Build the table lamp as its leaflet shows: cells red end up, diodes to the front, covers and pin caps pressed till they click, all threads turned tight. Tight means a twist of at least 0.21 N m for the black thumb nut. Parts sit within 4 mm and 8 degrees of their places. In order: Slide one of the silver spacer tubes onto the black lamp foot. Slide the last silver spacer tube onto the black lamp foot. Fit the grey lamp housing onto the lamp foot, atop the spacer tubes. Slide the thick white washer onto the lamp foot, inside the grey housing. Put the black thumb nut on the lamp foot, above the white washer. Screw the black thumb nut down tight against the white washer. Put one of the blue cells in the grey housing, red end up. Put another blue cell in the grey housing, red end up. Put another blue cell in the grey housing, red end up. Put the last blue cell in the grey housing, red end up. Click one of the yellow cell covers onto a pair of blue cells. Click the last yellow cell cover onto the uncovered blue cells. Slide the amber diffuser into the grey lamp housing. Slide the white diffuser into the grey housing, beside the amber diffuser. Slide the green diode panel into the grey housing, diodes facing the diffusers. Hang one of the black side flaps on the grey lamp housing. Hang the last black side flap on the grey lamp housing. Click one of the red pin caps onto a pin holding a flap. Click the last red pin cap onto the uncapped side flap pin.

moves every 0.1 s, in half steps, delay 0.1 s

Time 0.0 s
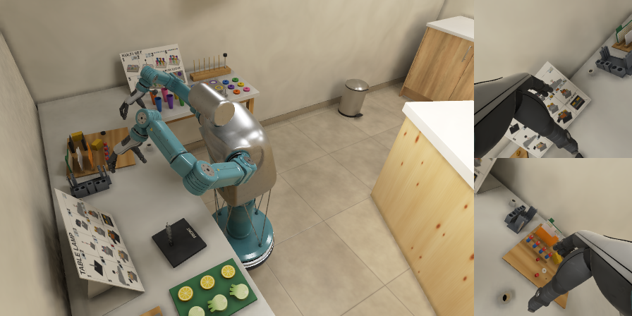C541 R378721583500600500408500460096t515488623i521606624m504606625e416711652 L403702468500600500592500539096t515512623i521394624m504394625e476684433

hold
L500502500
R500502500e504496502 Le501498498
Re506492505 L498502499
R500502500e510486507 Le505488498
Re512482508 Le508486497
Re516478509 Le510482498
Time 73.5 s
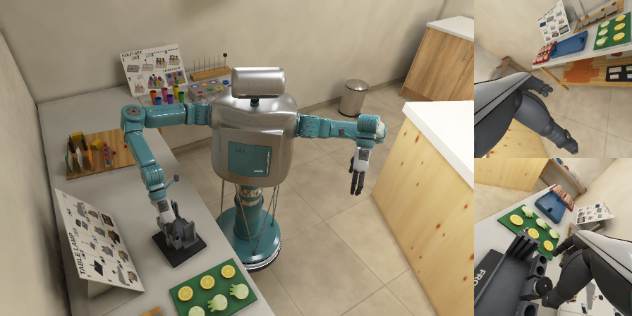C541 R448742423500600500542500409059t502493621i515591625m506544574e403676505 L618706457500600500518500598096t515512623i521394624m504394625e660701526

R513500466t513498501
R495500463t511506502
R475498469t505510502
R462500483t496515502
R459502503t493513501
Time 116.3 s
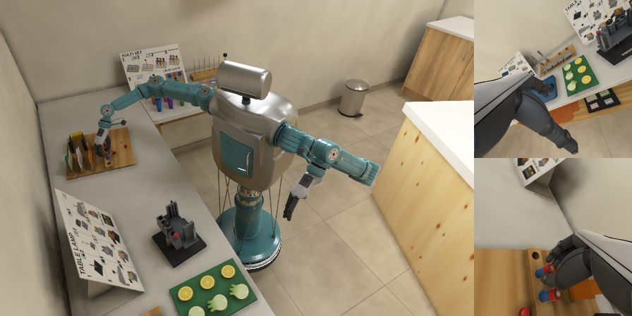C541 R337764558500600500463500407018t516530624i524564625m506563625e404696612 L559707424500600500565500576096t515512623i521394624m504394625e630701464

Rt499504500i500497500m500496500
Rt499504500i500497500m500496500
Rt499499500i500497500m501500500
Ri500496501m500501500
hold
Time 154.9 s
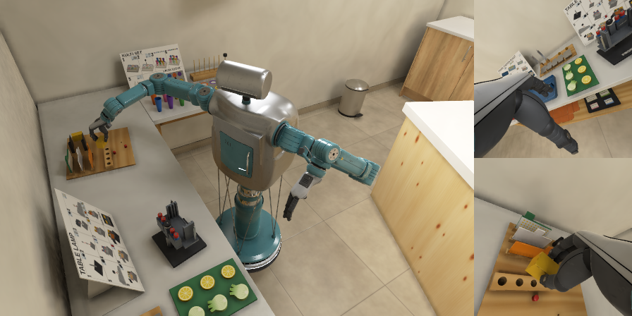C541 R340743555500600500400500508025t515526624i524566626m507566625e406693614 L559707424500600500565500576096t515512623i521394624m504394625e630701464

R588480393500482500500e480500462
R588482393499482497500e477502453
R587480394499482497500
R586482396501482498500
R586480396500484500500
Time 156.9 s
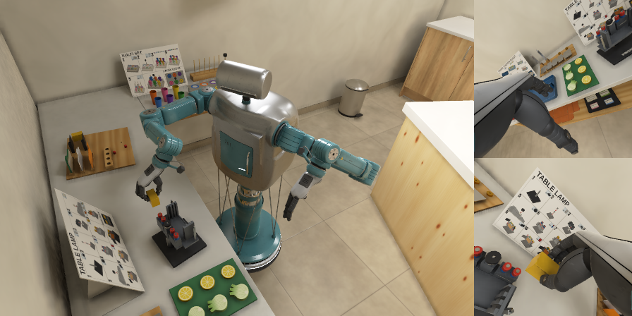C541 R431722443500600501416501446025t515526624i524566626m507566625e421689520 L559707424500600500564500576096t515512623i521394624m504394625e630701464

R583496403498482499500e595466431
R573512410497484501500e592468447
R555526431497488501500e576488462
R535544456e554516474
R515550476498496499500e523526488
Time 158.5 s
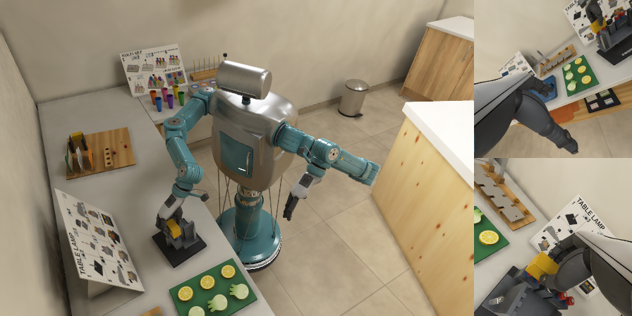C541 R449734421499600500422499438025t516526625i524566626m507566625e444689506 L559707424500600500565500576096t515512623i521394624m504394625e630701464

R498528499
R500524500
R500520500
R500514500
R499508502
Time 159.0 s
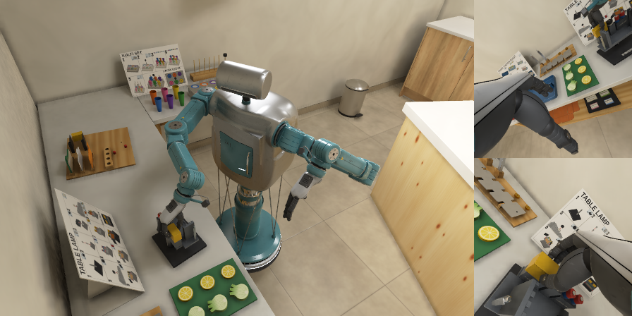C541 R449741421498600501421499439025t516526625i524566626m507566625e445692506 L559707424500600500565500576096t515512623i521394624m504394625e630701464

hold
R501502503t502524492
R500502504
R500502504
R500502504
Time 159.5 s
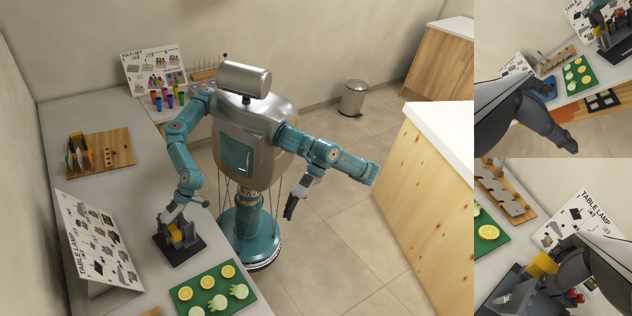C541 R449741421498600500421499439025t516526624i524566626m507566625e444693506 L559707424500600500565500576096t515512623i521394624m504394625e630701464

R500502504
R500502504
R500504500
R500504496
hold
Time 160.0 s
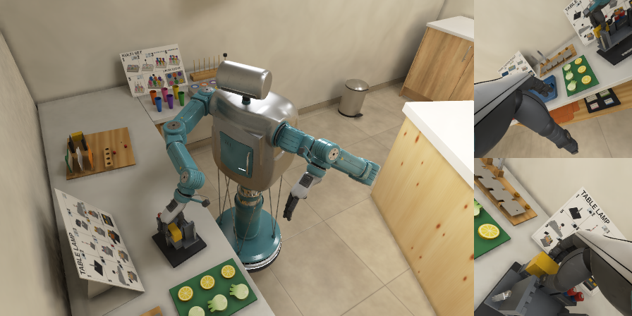C541 R449741422498600500421499439025t516525624i524566626m507566625e443693506 L559707425500600500565500576096t515512623i521394624m504394625e630701464

R500504496
hold
hold
hold
R500494500
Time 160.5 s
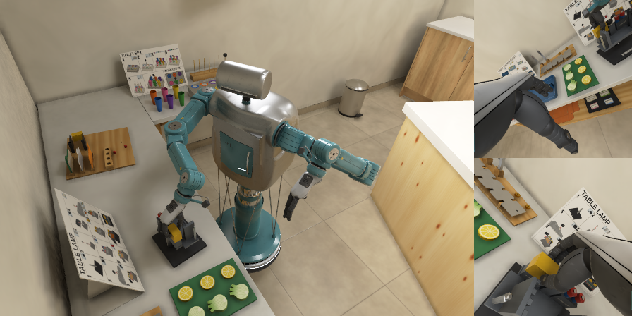C541 R449741421498600500421499439025t515525624i524565625m507566625e444693506 L559707425500600500565500576096t515512623i521394624m504394625e630701464

R500486500
R500486500
R500494500
hold
hold
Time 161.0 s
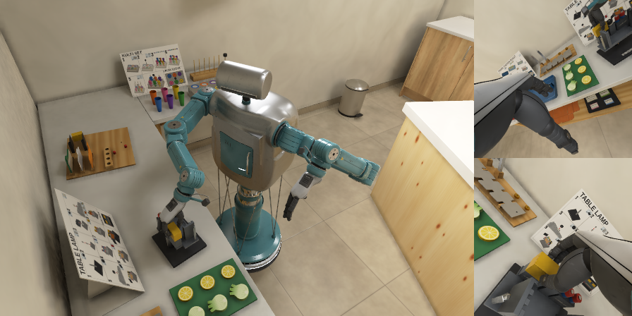C541 R449739421499600501421499439025t515525624i524565625m507566625e444692506 L559707424500600500565500576096t515512623i521394624m504394625e630701464

hold
R497502501499496497500
R496506500497494497500
R496510500
R500510500t501524493
R502506501
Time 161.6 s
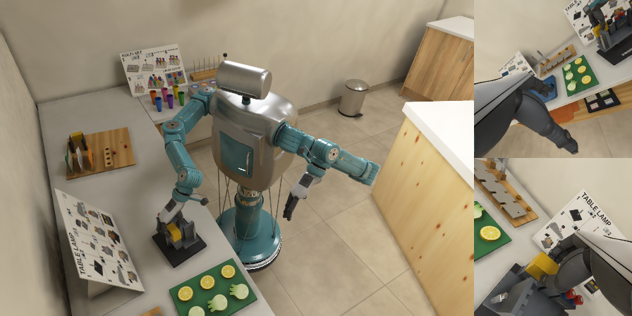C541 R448741421500600499423500437025t515525624i524565625m507566625e442693507 L559707424500600500565500576096t515512623i521394624m504394625e630701464

R503502499
R503502499
R504500500
R504500500
R504500500
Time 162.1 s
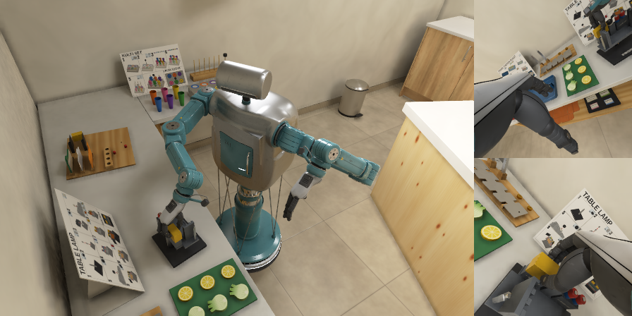C541 R449741421500600499423500437025t515525624i524565625m507566625e442693507 L559707424500600500565500576096t515512623i521394624m504394625e630701464

R506500501
hold
R503500499
R498500499
hold
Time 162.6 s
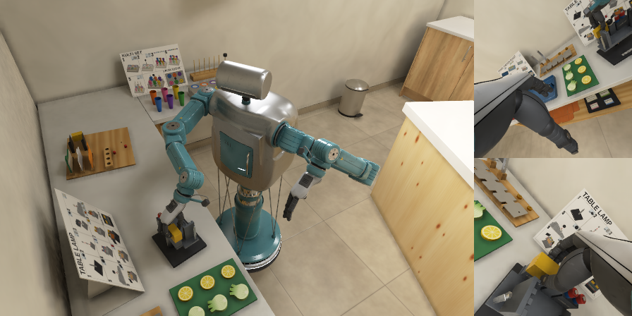C541 R449741421500600499422499437025t515525624i524565625m507566625e442693506 L559707424500600500565500576096t515512623i521394624m504394625e630701464

hold
R500502500
R500506500
R500510500
R500512500
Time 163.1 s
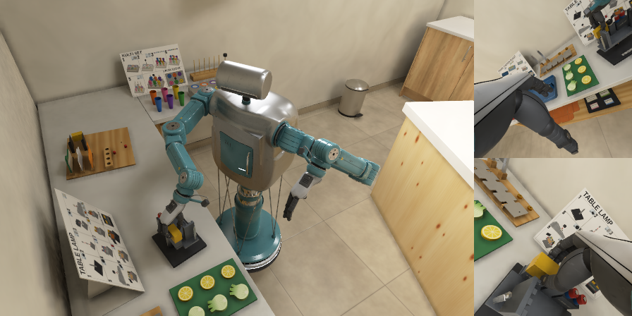C541 R449743421500600499423499437025t515525624i524565625m507566625e442694507 L559707424500600500565500576096t515512623i521394624m504394625e630701464

R500512500
R500512500e500498500
R502514501
R502518501
R500522500
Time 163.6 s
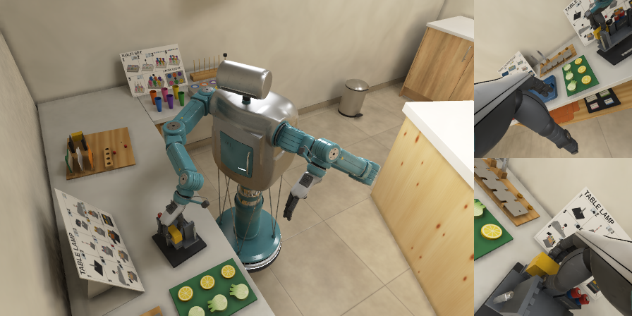C541 R449744421500600499423499437025t514525624i524565625m507566625e442694507 L559706425500600500565500576096t515512623i521394624m504394625e630701464

Rt503524493m499489496
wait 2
R502510501t502514496i499493498m500494498
R502500501t500501500i500499500m500499500
R502498501t500499500i500501500m500501500
R502496501t500499500i500501500m500501500
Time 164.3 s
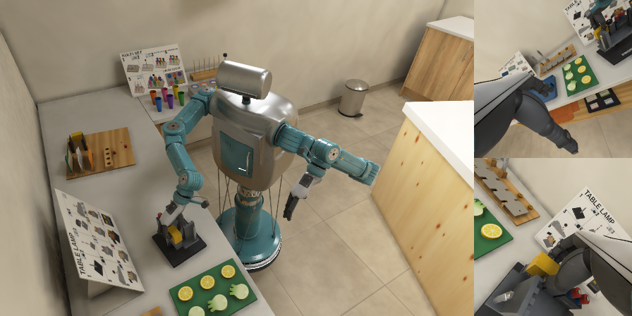C541 R449744421500600499423500437027t514524624i524566626m507567625e442694507 L559707424500600500565500576096t515512623i521394624m504394625e630701464

R502486501t500498500i500502500m500502500
R500474500t500497500i500502500m500502500
R500462500t500493500i500509500m500508500
R500454500t501489500i499513500m500513500
R500450500t501490500i500512500
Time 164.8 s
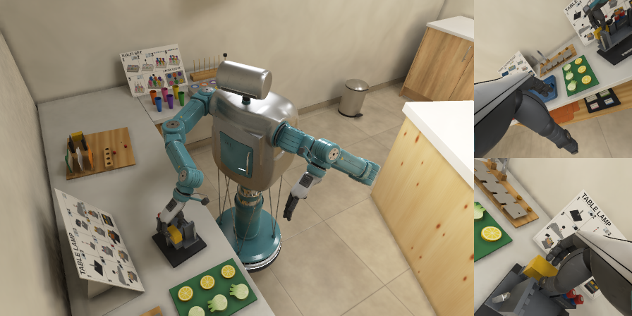C541 R449737421500600499423500437038t514519625i524573626m507573625e442690507 L559706424500600500565500576096t515512623i521394624m504394625e630701464

R500452500
R500462500
R500474500
R500486500
hold
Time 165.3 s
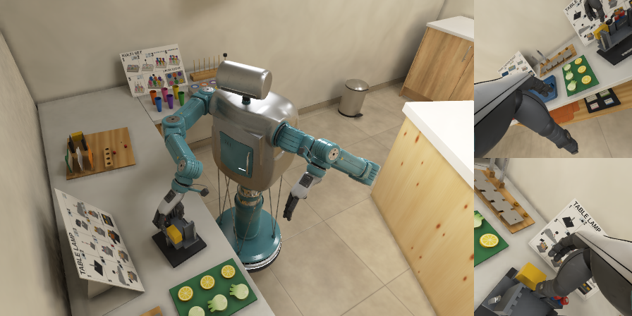C541 R449727421500600499423500437056t515511625i524582626m507582625e443685507 L559707424500600500565500576096t515512623i521394624m504394625e630701464

hold
hold
B499497502
B495489509
B491478518
B487467527
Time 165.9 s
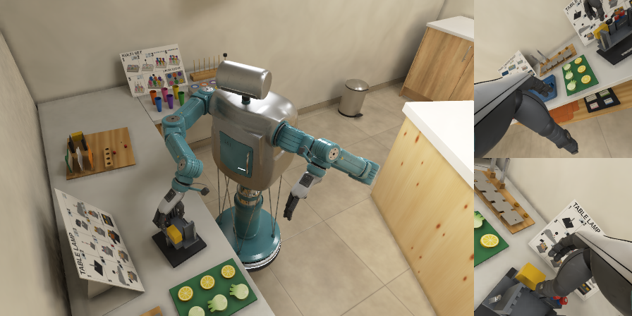C541 R450728422500600500424500435056t515511625i524582626m507582625e442685509 L560707428500600500563500578096t515512623i521394624m504394625e630701471

B483457535
B480449541
B478445545
B478443546
B479443546
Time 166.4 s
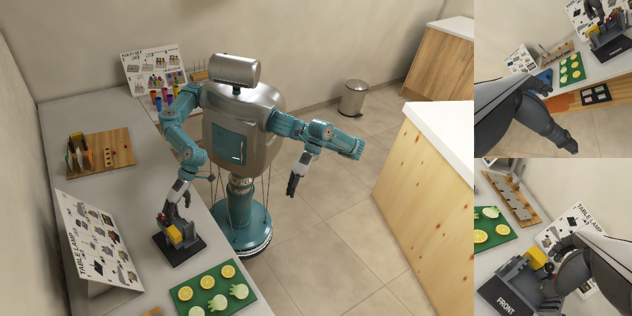C541 R456727437500600499434500424056t515511625i524582626m507582625e434685522 L564706459500600500551500586096t515512623i521394624m504394625e626701514

B480446544
B481452539
R501500498 B484460533
B488469526
B492480517
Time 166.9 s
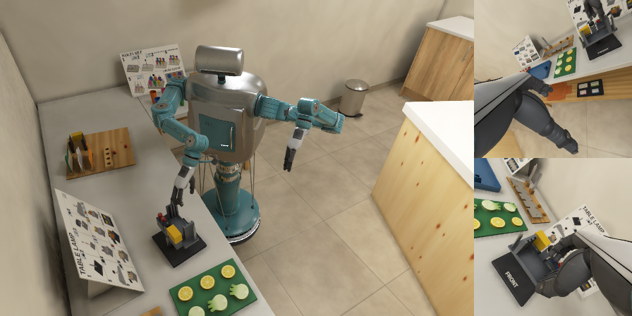C541 R459727453500600499447499415056t515511625i524582626m507582625e425685531 L562706491500600500537500593096t515512623i521394624m504394625e616701552

B496491508
hold
hold
hold
hold
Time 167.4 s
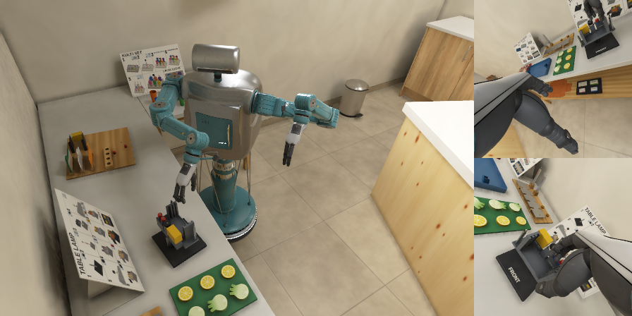C541 R460727454500600499449500414056t515511625i524582626m507582625e425685532 L562707494500600500535500594096t515512623i521394624m504394625e615701555

hold
hold
R487502505500504500500
R469504510500508500500
R446506517500514500500
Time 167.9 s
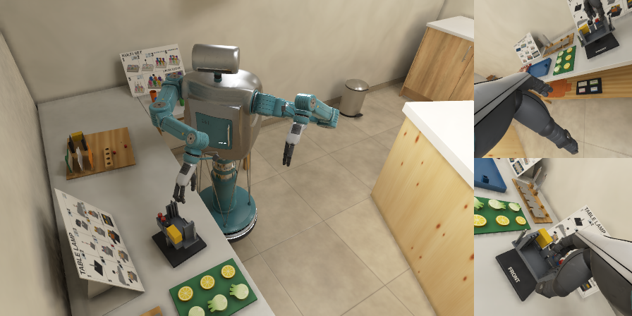C541 R458727455500600499447499415056t515511625i524582626m507582625e422686532 L562707494500600500535500594096t515512623i521394624m504394625e615701555

R425508525500518500500
R404510534500524500500
R385512541500528500500e406504524
R377512544503532499500e404502534
R374512546503532499500e408506538
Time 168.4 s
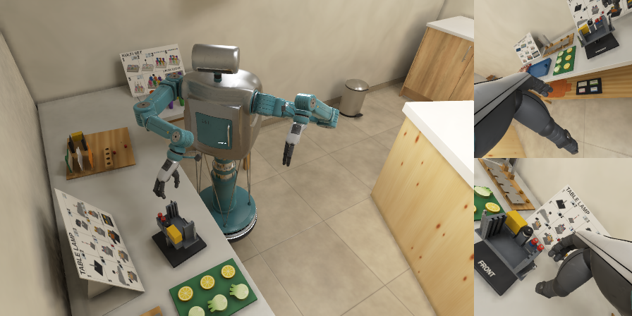C541 R434730463500600498431499428056t515511625i524582626m507582625e399687538 L562706494500600500535500594096t515512623i521394624m504394625e615701555

R373514548502532501500e417510539
R375514549502534501500e420510547
R376514552502534501500e424510551
R377514554502534501500e430508554
R378514557502534501500e434508558
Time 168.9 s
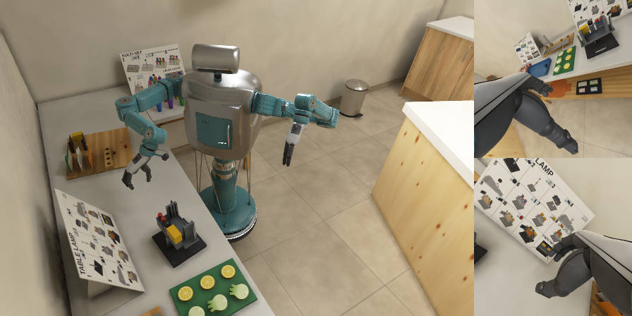C541 R397734479500600499411500455056t515511625i524582626m507582625e378690551 L562707494500600500535500594096t515512623i521394624m504394625e615701555

R381514560500534500500e441508559
R382512563500534500500e443508564
R383512566502532501500e449506565
R384514568502532501500e455506565
R386514569500534500500e459506567
